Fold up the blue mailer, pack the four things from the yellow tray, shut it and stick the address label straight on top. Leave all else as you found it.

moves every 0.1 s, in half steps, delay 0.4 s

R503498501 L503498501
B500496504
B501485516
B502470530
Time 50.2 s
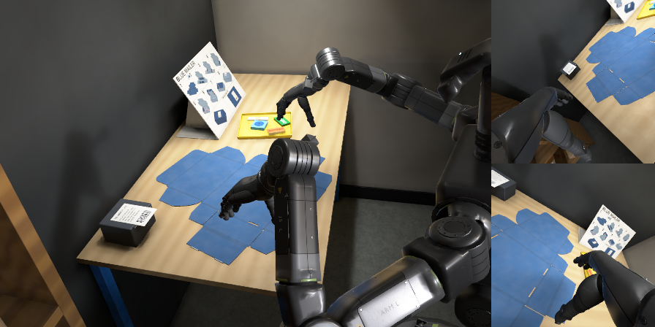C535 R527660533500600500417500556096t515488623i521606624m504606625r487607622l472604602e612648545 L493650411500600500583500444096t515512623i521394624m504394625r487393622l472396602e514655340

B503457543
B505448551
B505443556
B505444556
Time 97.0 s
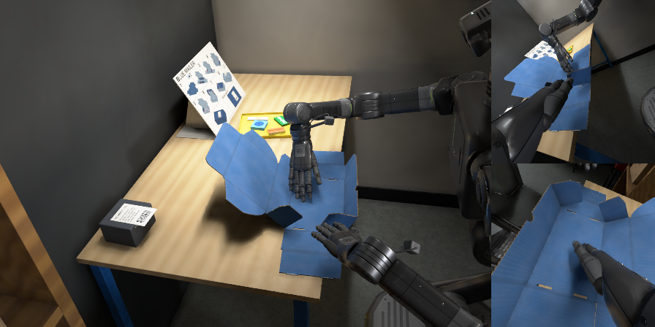C535 R541706518538590522466536413029t555604574i526643597m504653602r482644598l460623585e594670566 L546699416495598521521522405028t555396574i527357597m505349605r482355597l460377585e605682340

Lm500500499
Lm500501501
Rm499479518r500500499
L504508493502500499500
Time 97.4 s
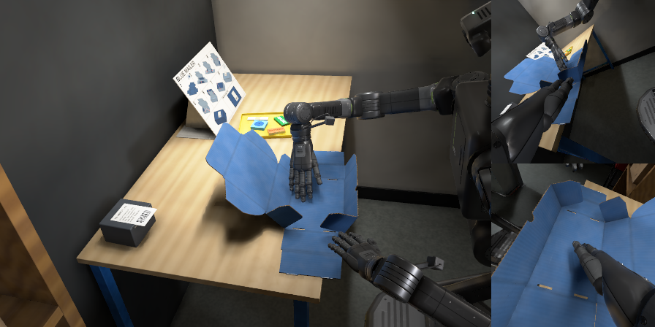C535 R541706518538590523466536413029t555604574i526643597m503653602r482646597l460623585e594670566 L554703413494597524524524406030t555396574i527357597m505346601r482355597l460377585e622688342

L517536462509502502500
L530564442514504505500
Rr499501497 L542586449516502504500
L546592477513498503500
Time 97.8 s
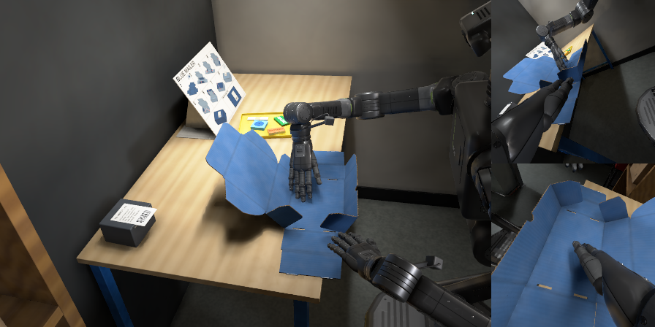C535 R541706518538590523466536413029t555604574i526643597m504653602r483644599l460623585e594670566 L554704413494597523524524406030t555396574i527357597m505346602r482355597l460377585e621688342

Rr499502497 L550596509509492502500
Rr499502496 L537586531504488501500
Rr499502495 L498562530
Rm500479517r500503494 L460536521
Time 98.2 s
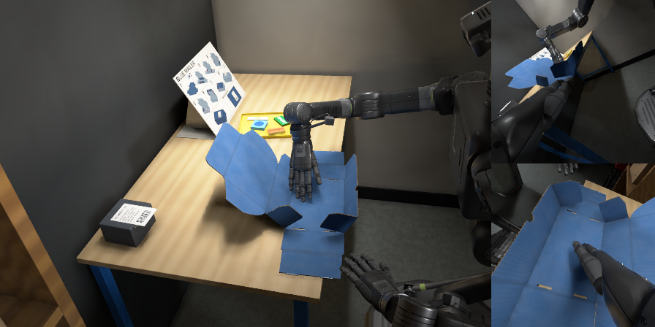C535 R541706518538590523466536413029t555604574i526643597m504653602r483644599l460623585e594670566 L561718403492594533522534409030t555396574i527357597m505347602r482355597l460377585e637693349

Rr500503493 L440508516
Rm501479518r501500500 L446482515
Rr500498504 L468456511
Rr500496507 L485440512502502501500
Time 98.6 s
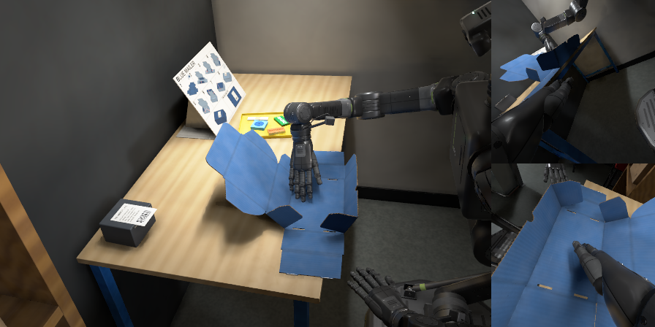C535 R541706518538590523466536413029t555604574i526643597m503654602r482645597l460623585e593670566 L564734408489593536526538411030t555396574i527357597m505347602r482355597l460377585e649698359

Rr500499503 L475442532509506504500
L460454552516514504500
Rm500479518r500501499 L455462572519520503500
L455470580519522503500m499498497
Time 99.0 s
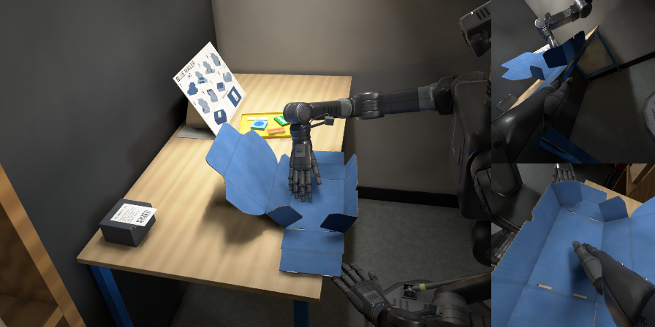C535 R541706518538590523466536413029t555604574i526643597m505653602r482646596l460623585e594670566 L555729410490593536526537411030t555396574i527357597m505347602r482355598l460377585e638701357

Rr500500499 L451478580521526503500i498501501
Rr500501499 L445490579521526501500i493501502m500499499
L444498575518524499500i489501503m500499500
Rr500501499 L457492563514522498500i496502503m500499499
